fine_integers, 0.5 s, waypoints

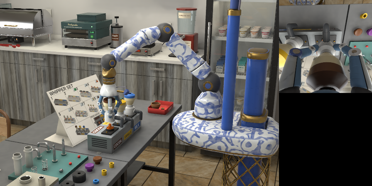R 482 276 181, 0 0 -100, 52 85 0, 44, tips 0 -28 146, 28 16 146, -25 15 146. Base. Camera -308 1913 818, 35 -89 -28, -93 -36 0
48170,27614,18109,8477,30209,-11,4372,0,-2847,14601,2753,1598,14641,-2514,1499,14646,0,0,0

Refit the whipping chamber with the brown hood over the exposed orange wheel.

48171,27666,17487,8467,30202,33,2896,0,-1653,14201,870,702,13846,-566,749,13845,1,7,0
